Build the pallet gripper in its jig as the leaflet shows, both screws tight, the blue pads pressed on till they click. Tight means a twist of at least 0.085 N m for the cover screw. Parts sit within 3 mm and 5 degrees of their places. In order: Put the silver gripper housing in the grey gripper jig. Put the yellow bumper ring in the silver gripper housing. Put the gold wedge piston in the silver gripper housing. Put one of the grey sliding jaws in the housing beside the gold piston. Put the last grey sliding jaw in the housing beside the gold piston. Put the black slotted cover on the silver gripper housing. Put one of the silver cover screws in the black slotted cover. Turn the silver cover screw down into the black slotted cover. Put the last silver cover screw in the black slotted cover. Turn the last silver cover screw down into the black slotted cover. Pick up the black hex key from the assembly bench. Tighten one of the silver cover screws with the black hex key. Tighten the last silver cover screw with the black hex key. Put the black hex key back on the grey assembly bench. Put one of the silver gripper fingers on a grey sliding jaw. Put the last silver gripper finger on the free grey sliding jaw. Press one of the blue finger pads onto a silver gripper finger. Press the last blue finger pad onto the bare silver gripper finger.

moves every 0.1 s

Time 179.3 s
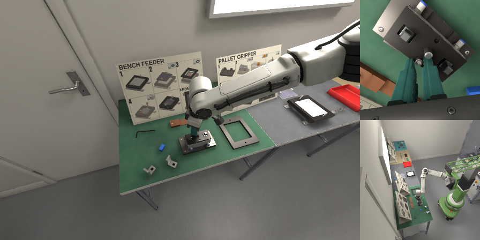C551 R519624337500600500462500407014e588521311 E478550

hold
hold
hold
hold
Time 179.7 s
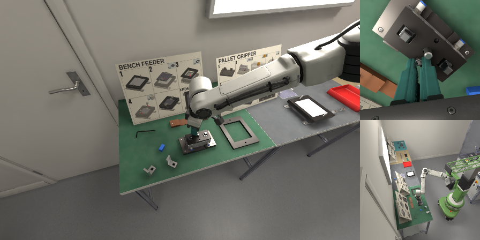C551 R519624337500600500462500407009e588521311 E478550

R500500501501504500500
R501500502501524500500
R502500503500547500500e503504499
R504500503500558500500
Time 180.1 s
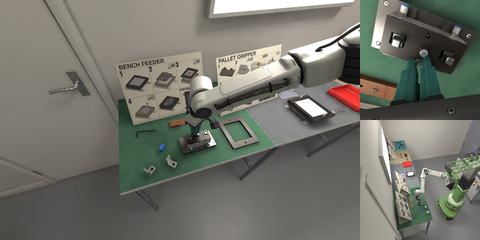C551 R520624337500600500425500434009e589522310 E478550

R504500503500560500500
R505500502500561500500e508508498
R505500501500561500500e506506498
R505500500500560500500e506507498
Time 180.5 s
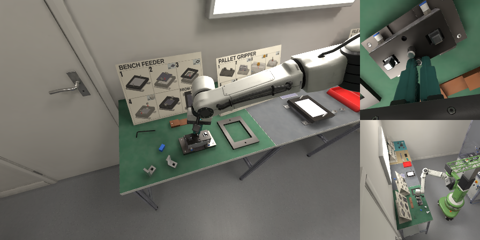C551 R522624338500600500401500516009e592525309 E478550

R504500499500556500514e507507497
R503500499500536500505e505507498
R501499500500514500500
hold
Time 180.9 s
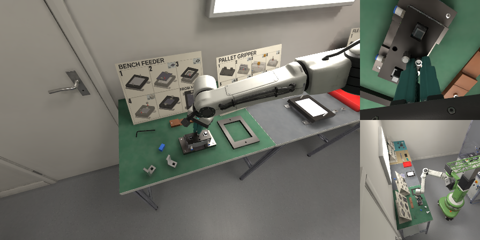C551 R523624338500600500417500556012e594527308 E478550

hold
hold
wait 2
R498500500500475500500
R497500501500451500500e493493503
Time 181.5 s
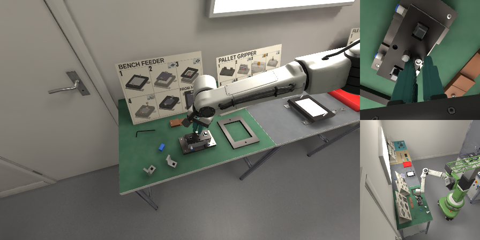C551 R522624338500600500410500544014e594527309 E478550

R496500501500440500500
R495500500500439500500e490489504
R496500498500439500500e492489503
R496499498501440500500e491491503
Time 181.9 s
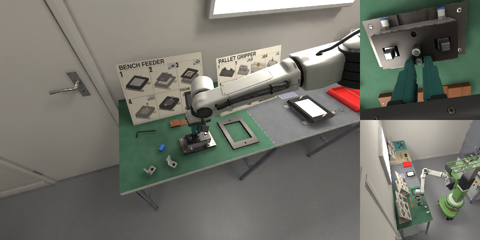C551 R520625338500600500409500459014e590523310 E478550

R496500496500440500500e494494502
R497499497500443500486e496493501
R499499498500464500500
R499500498500486500500
